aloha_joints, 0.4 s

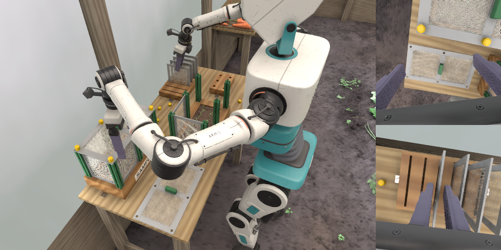R joints 100 33 -119 64 -78 59 24, 650 -276 147, 25 3 -97, 10 -100 0, 20. L joints 109 67 -93 94 -81 104 -127, 450 400 308, 0 0 -100, 42 -91 0, 128. Torso joints 382. Base. Camera -82 867 1025, 37 -61 -70, -87 -48 -4
[1.903, 1.165, -1.624, 1.634, -1.421, 1.813, -2.224, 1.00, 1.739, 0.573, -2.081, 1.123, -1.356, 1.024, 0.413, 0.15, 0.382, 0.000, 0.000, 0.000]

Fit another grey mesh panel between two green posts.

[1.903, 1.165, -1.624, 1.634, -1.421, 1.813, -2.224, 1.00, 1.738, 0.571, -2.081, 1.121, -1.357, 1.024, 0.412, 0.00, 0.382, 0.000, 0.000, 0.000]
